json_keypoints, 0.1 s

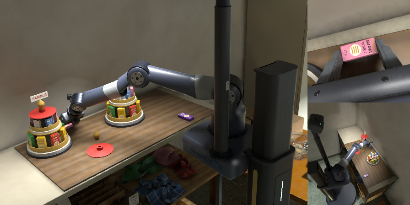R 716 454 27, 64 12 -76, 18 -98 0, 61. Base. Camera -922 1008 890, 76 -50 -42, -57 -82 -6
{"arm": {"points": [638.3, 439.8, 117.6, 708.4, 494.0, 27.0, 722.8, 413.8, 26.8]}, "base": [0.0, 0.0, 0.000]}

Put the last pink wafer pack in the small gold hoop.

{"arm": {"points": [639.0, 439.8, 118.2, 709.6, 491.4, 27.6, 723.0, 416.4, 27.4]}, "base": [0.0, 0.1, 0.000]}
